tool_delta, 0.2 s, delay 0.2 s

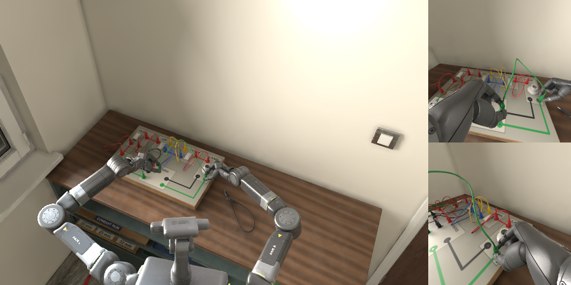R -10 1459 1135, -66 75 1, 0 -1 100, 1, tips 12 35 124, 16 56 125, 7 45 63, -10 43 56, -22 41 51. L -222 1367 1099, 63 78 0, 0 0 -100, 1, tips 16 -35 124, 17 -58 126, 7 -45 63, -10 -43 56, -22 -42 51. Base. Camera 2364, 1 74 68, 100 -2 0

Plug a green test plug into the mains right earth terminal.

R493499507496500504499t502513496i502488496m500500500r500500500l501500501 L500500500500500500499t502486495i502514495m500500501r500500501l500501501 B500500500
